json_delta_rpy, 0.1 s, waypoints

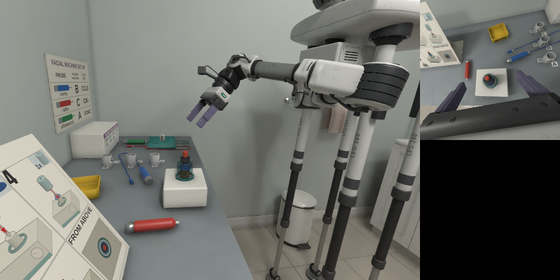R 691 74 252, 63 11 -77, 13 -99 -4, 110. Base. Camera 791 715 367, -22 -94 -26, -98 21 5

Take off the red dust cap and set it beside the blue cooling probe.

{"arm": {"position": {"x": 17.5, "y": 25.1, "z": -21.5}, "rotation": {"roll": -0.8, "pitch": -1.7, "yaw": 7.6}}, "base": {"forward": 0.1, "left": -0.5, "turn_left": 0.0}}
